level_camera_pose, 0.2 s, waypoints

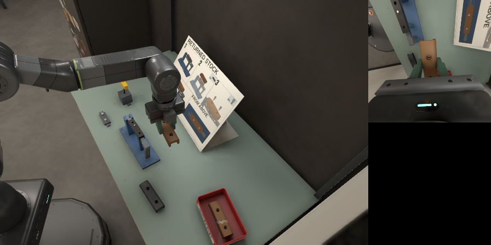R -43 640 491, 1 100 0, 90 -1 43, 35. Base. Camera 865, 2 78 63, 100 -2 0
R489660373501600500590499543035 B500500500

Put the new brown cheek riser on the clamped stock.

R478656380500600500588500547025
